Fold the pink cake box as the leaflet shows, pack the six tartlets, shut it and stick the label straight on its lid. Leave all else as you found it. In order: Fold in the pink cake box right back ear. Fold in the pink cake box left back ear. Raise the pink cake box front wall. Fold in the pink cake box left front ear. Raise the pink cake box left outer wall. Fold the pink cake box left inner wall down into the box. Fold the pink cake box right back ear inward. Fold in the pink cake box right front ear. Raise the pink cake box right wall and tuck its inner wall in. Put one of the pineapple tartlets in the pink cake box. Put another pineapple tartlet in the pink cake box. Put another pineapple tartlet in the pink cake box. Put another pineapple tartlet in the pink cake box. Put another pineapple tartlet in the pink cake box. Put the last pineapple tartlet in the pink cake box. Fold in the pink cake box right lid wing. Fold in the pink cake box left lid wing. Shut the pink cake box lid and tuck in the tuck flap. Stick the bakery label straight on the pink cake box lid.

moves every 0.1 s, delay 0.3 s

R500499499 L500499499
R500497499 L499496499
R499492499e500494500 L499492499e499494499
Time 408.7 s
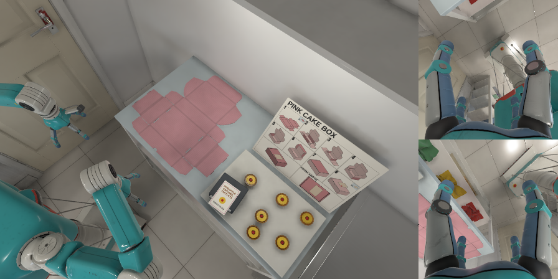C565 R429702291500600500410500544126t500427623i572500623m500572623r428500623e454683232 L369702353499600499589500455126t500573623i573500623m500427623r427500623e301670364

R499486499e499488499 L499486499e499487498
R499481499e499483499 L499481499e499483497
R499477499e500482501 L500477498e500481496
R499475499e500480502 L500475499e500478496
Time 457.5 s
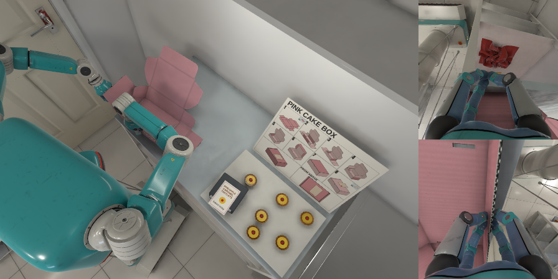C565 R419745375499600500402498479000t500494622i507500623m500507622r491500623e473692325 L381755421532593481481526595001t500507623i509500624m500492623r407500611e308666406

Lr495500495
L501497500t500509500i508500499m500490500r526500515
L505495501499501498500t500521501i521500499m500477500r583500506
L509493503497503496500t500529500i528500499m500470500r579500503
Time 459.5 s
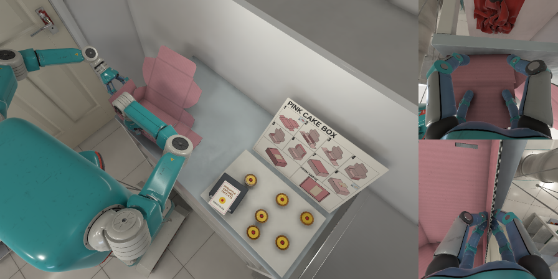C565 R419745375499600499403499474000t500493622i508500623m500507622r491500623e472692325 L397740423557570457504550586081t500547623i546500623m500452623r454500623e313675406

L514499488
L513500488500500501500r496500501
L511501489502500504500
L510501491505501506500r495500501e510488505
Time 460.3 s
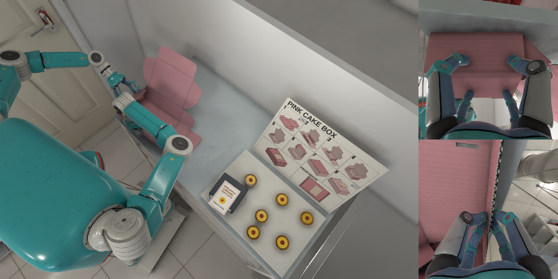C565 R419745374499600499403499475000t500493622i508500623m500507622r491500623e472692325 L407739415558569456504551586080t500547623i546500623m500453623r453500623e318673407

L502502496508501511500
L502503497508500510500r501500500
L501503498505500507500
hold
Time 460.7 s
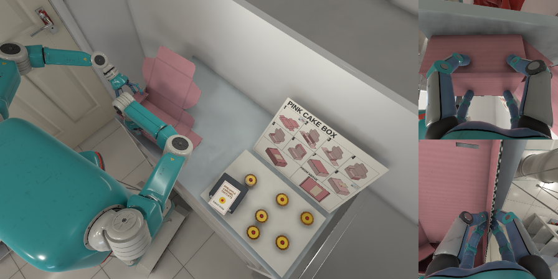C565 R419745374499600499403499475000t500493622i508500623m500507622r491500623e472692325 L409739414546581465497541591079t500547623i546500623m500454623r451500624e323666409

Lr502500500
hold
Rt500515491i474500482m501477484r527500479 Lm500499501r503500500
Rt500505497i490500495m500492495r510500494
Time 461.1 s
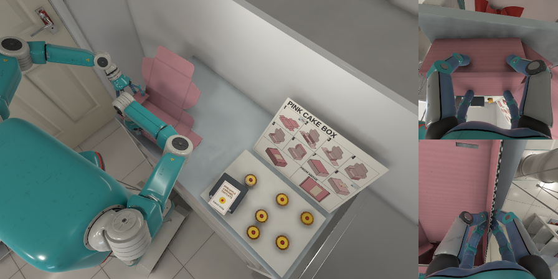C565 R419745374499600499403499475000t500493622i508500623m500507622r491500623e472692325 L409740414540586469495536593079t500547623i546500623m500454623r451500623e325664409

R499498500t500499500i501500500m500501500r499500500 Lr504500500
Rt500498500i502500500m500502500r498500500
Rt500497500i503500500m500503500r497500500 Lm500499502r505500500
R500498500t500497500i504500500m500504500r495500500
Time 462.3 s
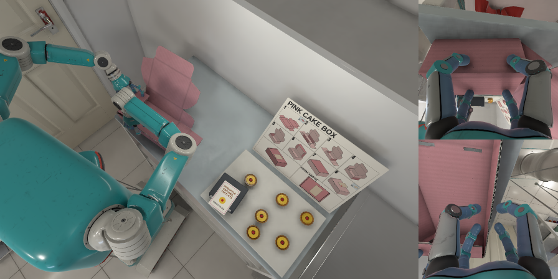C565 R423734374494600503403495476037t500475623i527500623m500525623r473500623e482689323 L409740414540586469495536593081t500547623i546500623m500453624r454500623e325664409

R554503512503509519500 L498501499501500501500
R553508518500509520500 Lr501500500
R552511520499509521500
R552511521499510521500 Lr501500500
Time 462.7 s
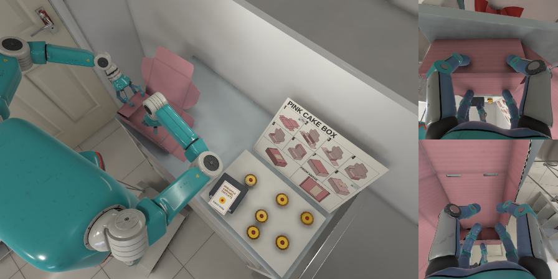C565 R446731376470594516405472487038t500474623i526500623m500526623r474500623e501695305 L409740414540586469495536593080t500547623i546500623m500453623r454500623e325664409

R550511519498510520500
R540509516499508517500 Lm500501500
R530507513499506513500
R527506511499505511500 Lr500500501
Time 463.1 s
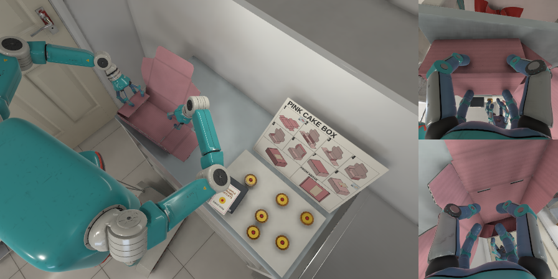C565 R468735386444580521418443500038t500474623i526500623m500526623r474500623e502697302 L409740414540586469494536593080t500547623i546500623m500453623r454500623e325664409

R523504509499504509500
R512502504t500503499i496500499m500496499r504500499
R503500500500501501500t500500501i500500501m500500501r500500501
R501499499500501500500
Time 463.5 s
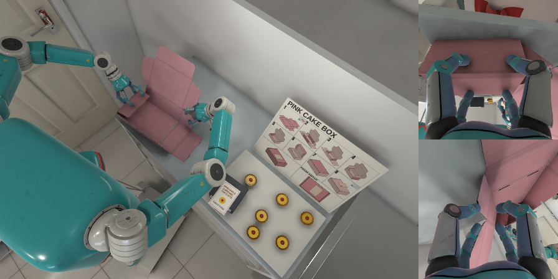C565 R482738392431568525432427508038t500474623i526500623m500526623r474500623e497693311 L409740414540586469494536593080t500547623i546500623m500453623r454500623e325664409

Rt500499501i501500501m500501501
R497500499t500506500i495500500m500495500r505500500
R488504499500499500500 Lr500500499
R481509500500498500500t500506500i494500500m500494500r506500500
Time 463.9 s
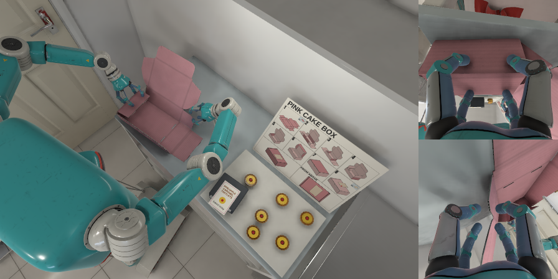C565 R484739393429566526434425509038t500475624i526500623m500526623r475500623e496692312 L409740414540586470495536593080t500547623i546500623m500453623r453500623e325664409

R477512502t500506500i495500500m500495500r506500500
R478512502t500506500i495500500m500495500r506500500
R486507501t500506500i494500500m500494500r506500500
R494502500t500506500i494500500m500494500r506500500 Lr500500501
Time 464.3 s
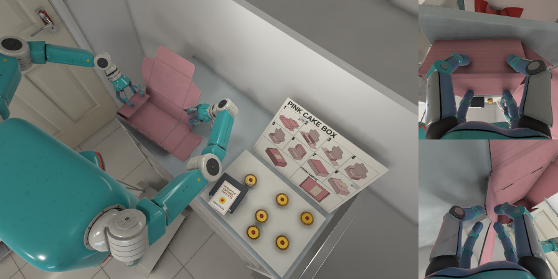C565 R478742393429566525434426508026t500481623i521500623m500521623r480500623e494696311 L409740414540586469495536593080t500547623i546500623m500453623r453500623e325664409

Rt500506500i494500500m500494500r506500500
R499499499t500501499i494500499m500494499r506500499
R499499499i494500499m500494499r506500499
R499499499i494500500m500494500r506500500 Lm500501500
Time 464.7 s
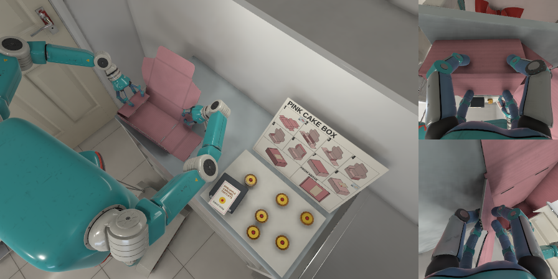C565 R473745394429566525434426508013t500488624i515500624m500515624r486500624e493697311 L409740414540586469494536593080t500547623i546500623m500453623r453500623e325664409

R499499499i499500500r501500500
R499500499t500502499i497500498m500497498r504500497
R498500500t500511494i484500489m500485489r518500488
R498499499502499499500t500519488i473500479m500474479r529500478
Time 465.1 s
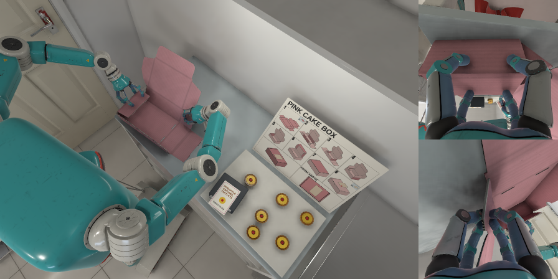C565 R473745394429566525434426508008t500488623i510500624m500509624r490500625e493697311 L409740414540586469495536593080t500547623i546500623m500453623r453500623e325664409

R497497497506498497500t500521485i469500474m500470474r533500473
R497495495509497494500
R496495495511496493500t500519487r531500474
R496495495512496493500 Lr501500500
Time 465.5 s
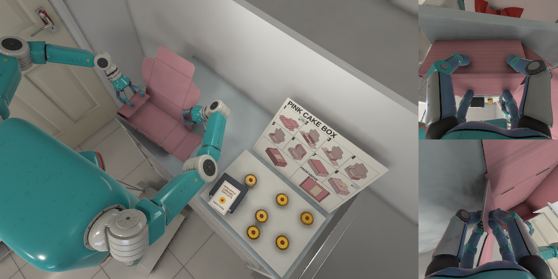C565 R472745394429566526433426506003t500491621i508500622m500508622r491500623e494699309 L409740414540586469495536593080t500547623i546500623m500453623r453500623e325664409

R496495494511496493500
R496496494511496492500t500514490i474501480m500474480r526501480
R496496494511495492500t500512493i478501484m500478484r523501484
R495495494511495493500i477501484r523501484 Lm500502501
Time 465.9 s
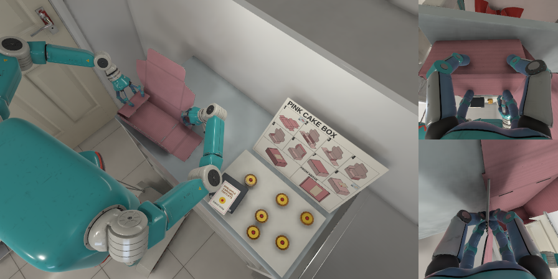C565 R471744391434568532426433490001t500492621i507500622m500507622r492500622e498704301 L409740414540586469495536593080t500547623i546500623m500453623r452500623e325664409

R495497493511496493500t500515490i474501480m500475480r526501480
R495497494510496493500t500516489i473501479m500474479r528501479 Lr502500500
R497497497t500515490i474501480m500475481r526501480
R498498499t500517488i471501477m500472478r529501477 Lm500502500
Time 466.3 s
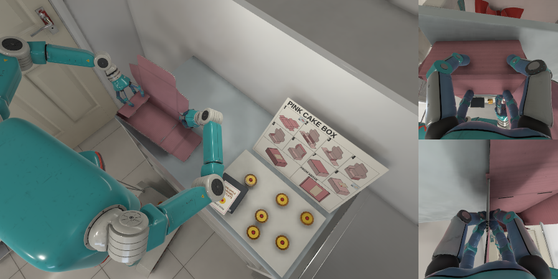C565 R469743389439569540421445475002t500492621i507500622m500507622r492500622e500708294 L409741414540586469495536593080t500547623i546500623m500453623r452500623e325664409

Rt500518487i470501475m500471476r531501475 Lr500500499
Ri470501475r531501475 Lr500500499
Ri470501474m500471475r530501475 Lr499500500
Ri470502474r530502475 Lr500500501
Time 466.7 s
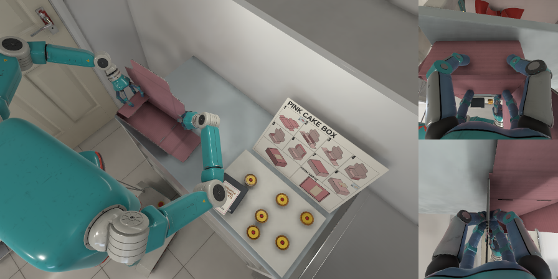C565 R468743388442569542419450469001t500492621i507500622m500507622r492500622e501708292 L409741414540586469495536593080t500547623i546500623m500453624r454500623e325664409

Ri470502474r530502475
Ri470502474r530502475
Ri470502474r530502475
Ri470502474r530502475
Ri470502474r530502475 L500500498502499502500t500494500i494500500m500506500r506500500
Ri470502474r530502475 L500504493505498506500t500488500i488500500m500512500r512500500
Ri470502474r530502475 L500508490507498510500t500488500i488500500
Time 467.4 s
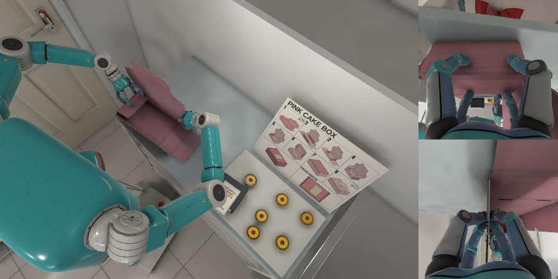C565 R468743388441569542419450470001t500492621i507500622m500507622r492500622e501708292 L409741414540587469494536593080t500547623i546500623m500453623r453500623e325664409

Ri470502474r530502475 L500510493508499512500t500491500m500512500r512500500
Ri470503474m501471476r530503475 L500511496509500512500t500502500i502500500m500513500r513500500
Ri470503474m501471476r530503475 L500511498508500511500m500513500r513500500
Ri470503474m501471476r530503475 L500510498507500509500t500496499i496500500m500503499r503500499
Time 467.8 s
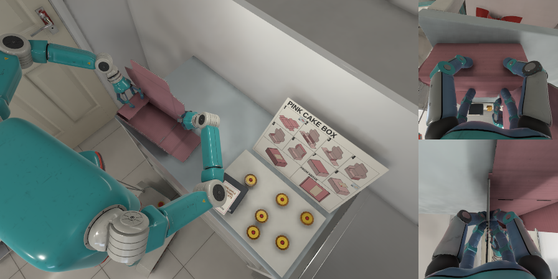C565 R468743388442569542419450470001t500492621i507500622m500507622r492500622e501708292 L409743412531592477489527596064t500538624i539500623m500460624r460500624e330659410

Ri470503474m501471476r530503475 L498509499506500508500t500489498i488500498m500506497r506500497
Ri470503474m501471476r530503475 L498508499505500508500
Ri470503473m501471475r530503475 L499507499505500507500m500505498r505500498
Ri470503473m501471475r530503475 L499506499505500506500t500495499i493500499m500505499r506500499
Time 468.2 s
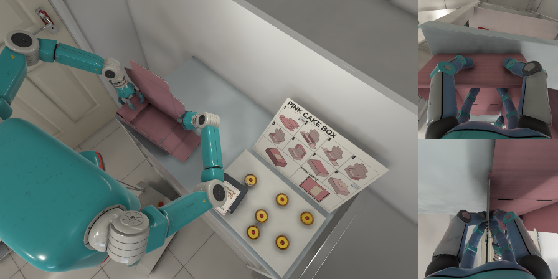C565 R468743388441569542419450469001t500492621i507500622m500507622r492500622e501708292 L409748412517598488486514598055t500538623i538500623m500469623r469500624e339657410

Ri470503473m501471475r530503475 L499505499504501505500t500493499i491500498m500509498r509500498
Ri470503473m501471475r530503475 L499504500503500504500t500492499i490500498m500510498r510500498
Ri470503473m501471475r530503475 L498503500502500503500t500491498i489500497m499510497r510500497
Ri469503473m501471475r530503475 L498503500502500503500t500491498i488499497m499510497r510499497
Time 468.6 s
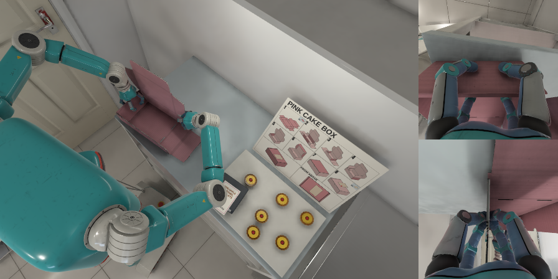C565 R468743388441569542419450469001t500492621i507500622m500507622r492500622e501708292 L408751412507600495485506599043t500530622i530500622m500473621r473500622e344657409

Ri469503473m501471475r530503475 L498503500502500503500t500491497i488499496m499511496r511499496
Ri469503473m501471475r530503475 L497504501502500503500t500490497i487499496m499512496r512499496
Ri469503473m501471475r530504475 L496505501t500489496i485499495m499513495r513499495
Ri469503473m501470475r530504475 L495505502t500488495i483500493m500514494r514500494
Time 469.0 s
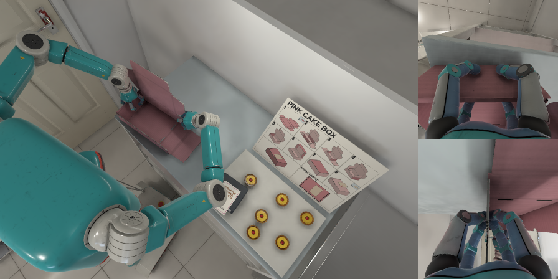C565 R468743388441569542419450469001t500492621i507500622m500507622r492500622e501708292 L408752413502600499485502599034t500525622i526500621m500478621r478500621e347657409

Ri469503473m501470475r530504475 L495506502t500487495i482500493m500515494r516500494
Ri469504473m501470475r530504475 L494506503t500487494i481500492m500517493r517500493
Ri469504473m501470475r530504475 Lt500486494i480500491m500518492r518500492
Ri469504473m501470475r530504475 L493507503t500485493i479500490m500519491r519500491
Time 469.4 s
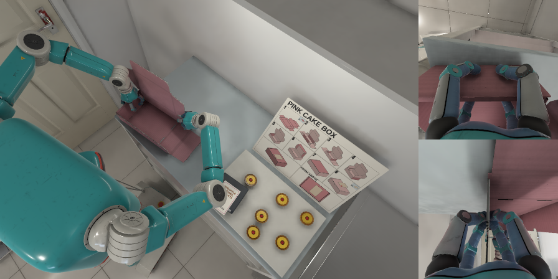C565 R468743388441569542419450469001t500492621i507500622m500507622r492500622e500708292 L407752413502600500485500599034t500525622i525500621m500478620r478500621e347657409

Ri469504473m501470475r530504475 Li478500490m500520491r520500491
Ri469504473m501470475r530504475 Lt500484493i477500489m500521490r521500490
Rt500517488i469504473m501470475r530504475 Lt500483492i476500488m500522489r522500489
Ri469504473m501470475r530504475 Lm500523488r524500488
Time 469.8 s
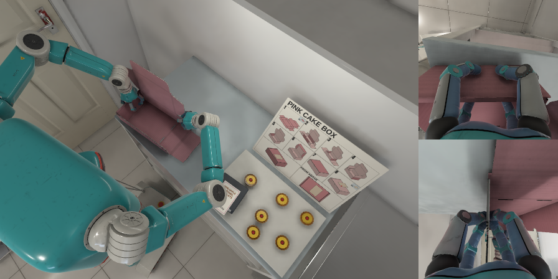C565 R468743388441569542419450469001t500492621i507500622m500507622r492500622e500708292 L407752413502600500485501599033t500524622i524500621m500478620r478500621e346657409

Ri469504472m501470475r530504475 Lt500482491i475500486m500524487r525500487
Ri469504472m501471475r530504475 Lt500482491i474500486m500525487
Ri469504472m501471475r530504475 Lt500484491i476500486m500524487r524500486
Ri470504473m501472476r530504476 L499501500t500486493i479500489m500519490r519500489
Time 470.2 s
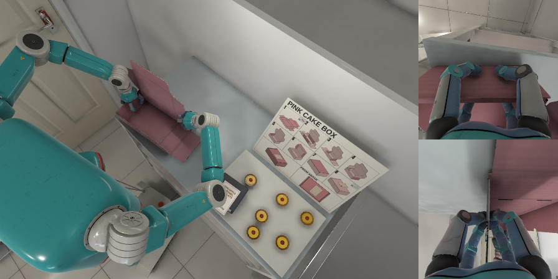C565 R468744388441569542419450469001t500492621i507500622m500507622r492500622e500708292 L407752413502600500485501599030t500522621i522500621m500479620r479500620e346657409

Rt500516489i470504474m501472477r529505477 Lm500519490r519500489
Rt500517488i469504472m501470474r530504475
Ri469504472m501470474r530504475 Lt500489494i480500489r518500489
Ri469504472m501470474r530505475 Lt500491495i483500491m500515492r515500491
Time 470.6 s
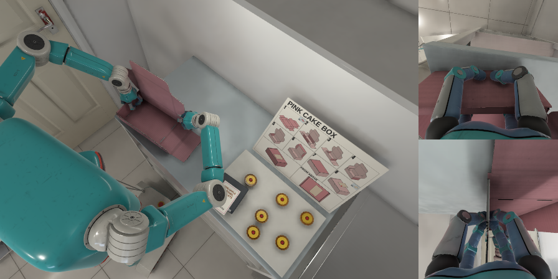C565 R468743388441569542419450469001t500492621i507500622m500507622r492500622e501708292 L406753414500600500485500599012t500513618i514500618m500488617r488500617e346657409

Ri469504472m501471475r530505475 Lt500493497i486500493m500512494r512500493
Ri469504472m501471475r530505475 Lt500495498i489500495m500510496r510500495
Ri469504472m501470475r530505475 Lt500496498i491500496m500508497r508500496
Ri469504472m501470474r530505475 Lt500497499i493500497m500506498r506500497
Ri469504471m501470474r530505475 Lt500499499i495500498m500503498r503500498
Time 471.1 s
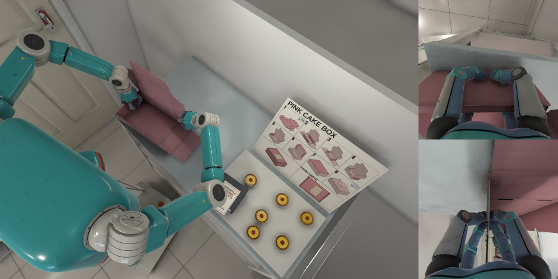C565 R468743388441569542419450469001t500492621i507500622m500507622r492500622e501708292 L406753414500600500485500599012t500514619i514500619m500488618r488500618e346657409

Ri469504471m501471475r530505475 Lt500500499i497500499m500502499r502500499
Ri469505471m501471475r530505475 L499501500503500498500t500499500i498500500m500501500r501500500
Ri469505471m501471475r530505475 L499500501510500493500t500499500i499500500m500501500r501500500
Ri469505471m501471475r530505475 L500498502516500489500t500501500i501500500m500499500r499500500
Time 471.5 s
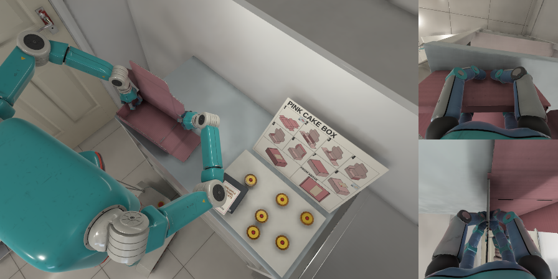C565 R468743388441569542419450469001t500492621i507500622m500507622r492500622e501708292 L406753414500600500485500599013t500515619i514500619m500487618r488500618e346657409

Ri469505471m501471475r530505475 L501497501518500487500t500503500i503500500m500498500r498500500
Ri469505471m501471475r530505475 L501496501518500487500t500503500i503500500m500497500r498500499
Ri469505472m501471476r530505476 L502496500519501489500
Ri469505472m501471476r530505476 L503496501520501491500i502500500r499500500
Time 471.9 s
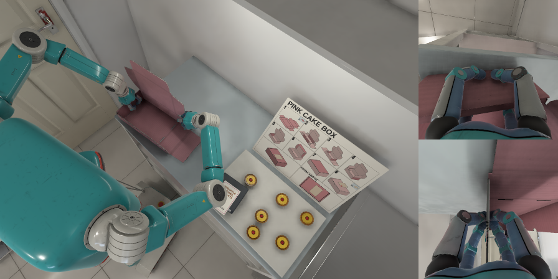C565 R468743388441569542419450469001t500492621i507500622m500507622r492500622e501708292 L407753415514597521484481597016t500516620i516500619m500486619r486500619e343654409

Ri469505471m501471475r530505475 L504496501520501491500i501500500e499515500
Rt500516489i469505471m501471476r530505476 L504498501516501493500
Rt500512492i473506477m501477483r525506481 L502502500509500496500
Rt500511494i475506481m501478484r523506484 L500507499
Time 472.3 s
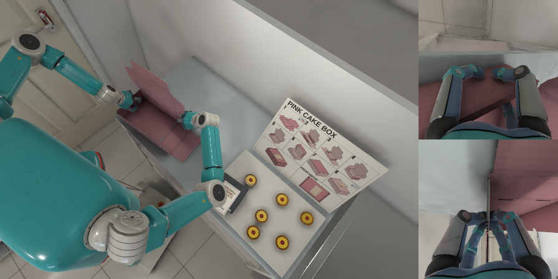C565 R468743388441569542419450470001t500492621i507500622m500507622r492500622e501708292 L408751416528583548480456588020t500518620i518500619m500484619r484500619e341659409

Rt500513491i473506477m501472477r526506480 L499511499
Rt500516489i470505473m501470474r529506477 L498513499
Ri468505471m501469472r530506475 L498513500
Ri468505471m501470475r530506476
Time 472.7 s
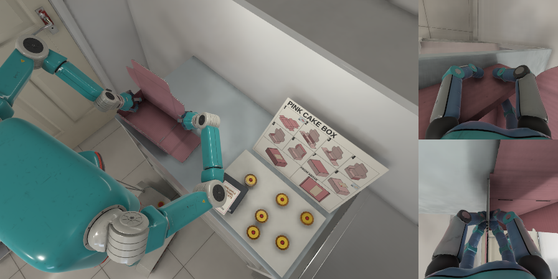C565 R468743387442569542419450470002t500492621i507500622m500507622r492500622e501708292 L409751417530579553479451585021t500519620i519500619m500484619r484500619e341662409

Ri469505473m501472477r530506476
Ri469505473m501472477r530506476
Ri469505473m501471476r530506476 Lt500499500
Ri469505473m501471476r530506476
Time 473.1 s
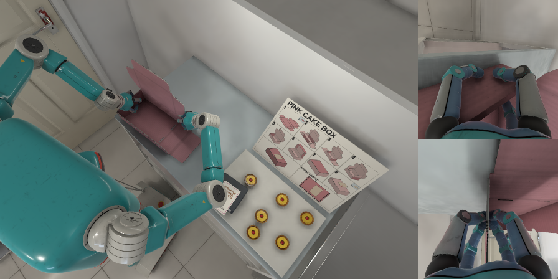C565 R468743387442569542419450470001t500492621i507500622m500507622r492500622e500708292 L409752417529581551480453586021t500519620i519500619m500484619r484500619e341661409

Rt500510494i479502485m501481487r520504487 L500508501504500498500t500506503i503500504m500496505r497500504
R499498501t500502499i496501498m500496498r504501498 L502501502504502498500
Rt500499500i501500500m500501500r499500500 L503497504501502497500i501500503m500498503r498500503
R499497500t500498500i502500500m500503500r498500500 L502497505494500497500i497500501m500503501r502500501e494494501
Rt500497500i503500500m500503500r497500500 L500498503490499498500i495500500m500505500r504500500e494491501
Rt500493500i507500500m500508500r492500500 L500498501t500501500i500500499r504500500
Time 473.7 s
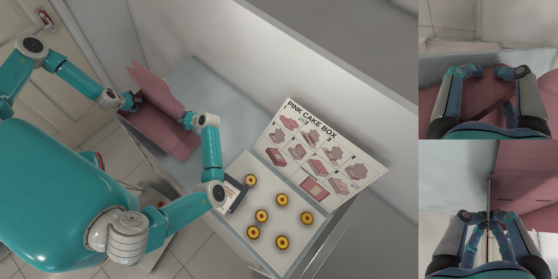C565 R469744388442569542419450470003t500491622i508500622m500508622r491500623e501708292 L409751417530581550482453586029t500523623i521500623m500480623r481500622e341661409

R503494497t500487501i513500500m500513500r487500500 L500498500499500499500i501500500m500505500r505500500
R511485491t500491501r488500500 Li502500500m500505500r504500500
R518478487i507500500m500507500r493500500 Lm500505500r505500500
R520476486m500503501r498500501e517489487 Lm500506500r505500500
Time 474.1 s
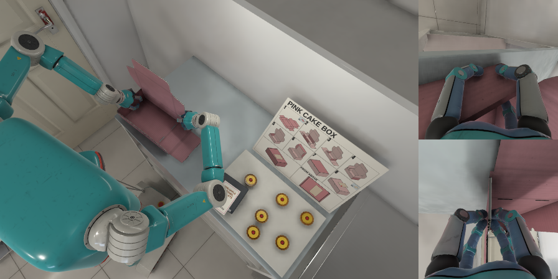C565 R468743388441569542419450469013t500486622i513500623m500513622r486500623e501708292 L410752418532585542480462591027t500525623i520500623m500484623r485500623e339658410

R520482491502501499500i500500501 Lm500506500r505500500
R521494501505502496500 Lm500506500r506500500
R518505510507503494500 Lt500498500i496500499m500505498r504500498
R511513515508503494500 Lt500488495i482500491m500517488r516500489
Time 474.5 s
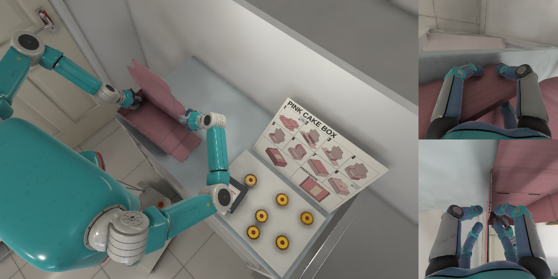C565 R476735383442569543419451469030t500479623i522500622m500522623r478500623e508704286 L410751418532585542480462591022t500525623i521500623m500489624r489500624e339659410

R501518517508502494500 Lt500480490i471500482m500528477r527500478
R494522517507501494500 Lt500479488i467500478m500531473r530500474
R491519514506500495500 Lt500483491
R494509507
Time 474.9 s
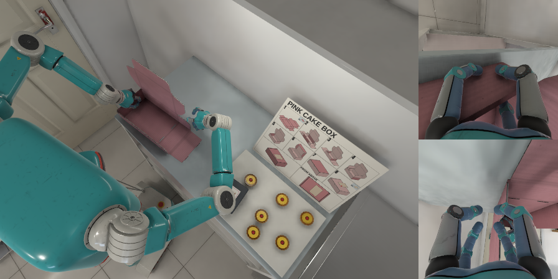C565 R483738388449568553414461468030t500479623i521500623m500522623r478500624e505706287 L410751418532585542480462591013t500520621i519500622m500494623r493500622e339659410

R498501501
Lm500529474
hold
hold
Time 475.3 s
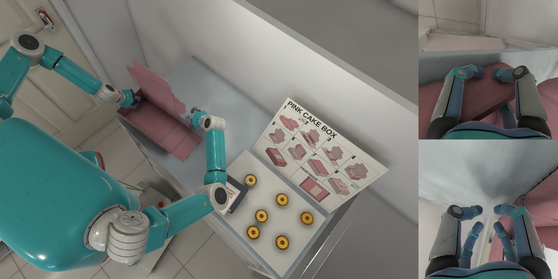C565 R480745393453567557412468466030t500479623i521500623m500522623r478500624e502708290 L410752418532585542480462591010t500518620i518500622m500494622r494500621e339658410

R500498499
L500497499
hold
Li469499479r528499476
hold
Li469499479r528499476
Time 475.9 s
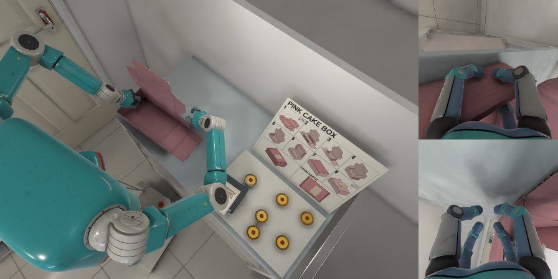C565 R480745393453567557412467466030t500479623i521500623m500522623r478500624e502708290 L410751418532585542480462591010t500518620i518500622m500494622r494500621e339658410

Rt500501501i497500500m500497500r504500500 Li469499479r528499476
R500499497t500504501i494500500m500495500r506500500 Lt500485492i469498479r528499476
R501500493500499500500m500495500r506500500 Li469498479r528498476
R499499485t500506500i494500500m500495500r506500500 Li469498479r528498476
R494497477499500498500t500503499i496500499m500497499r504500499 Li469498479r528498476
R487495475496502495500t500510495i487500493m500488494r514500493 Li469498479r528498476
R481494479492503492500t500515492i479500487m500480488r522500487 Li469498479r528498476
